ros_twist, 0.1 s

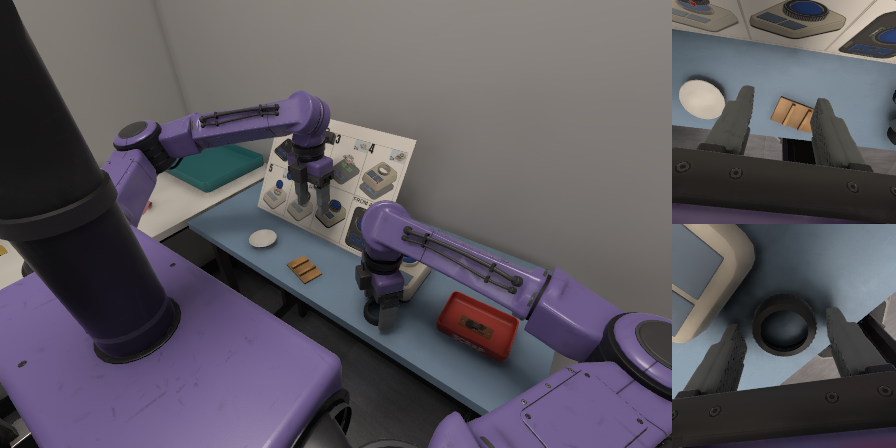R 391 -73 824, 0 0 -100, -66 -75 0, 76. L 492 164 931, 0 0 -100, -9 -100 0, 54. Base. Camera 15 -242 1348, 65 46 -61, 57 -82 -2

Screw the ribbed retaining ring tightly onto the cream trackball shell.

right_twist: {linear: {x: 0.000, y: 0.000, z: 0.000}, angular: {x: 0.00, y: 0.00, z: 0.00}}
right_gripper: {position: 0.076}
left_twist: {linear: {x: 0.000, y: 0.000, z: 0.000}, angular: {x: 0.00, y: 0.00, z: 0.00}}
left_gripper: {position: 0.054}
cmd_vel: {linear: {x: 0.000, y: 0.000}, angular: {z: 0.00}}
